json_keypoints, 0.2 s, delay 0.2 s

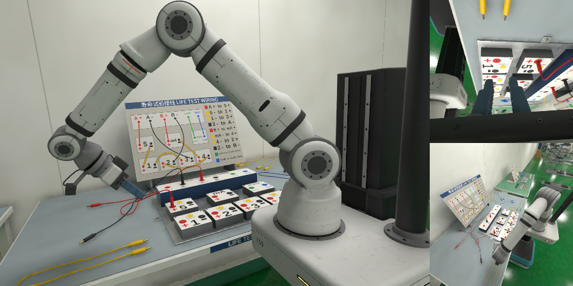R 425 -266 165, -64 -12 -75, 19 -98 0, 23. Base. Camera 478 441 421, -38 -91 -19, -91 40 -7
{"arm": {"points": [501.9, -251.5, 255.6, 420.6, -245.1, 165.1, 428.6, -286.9, 165.0]}, "base": [0.0, 0.0, 0.000]}

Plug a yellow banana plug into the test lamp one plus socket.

{"arm": {"points": [563.5, -220.1, 156.5, 458.5, -215.1, 94.9, 465.3, -257.1, 94.6]}}
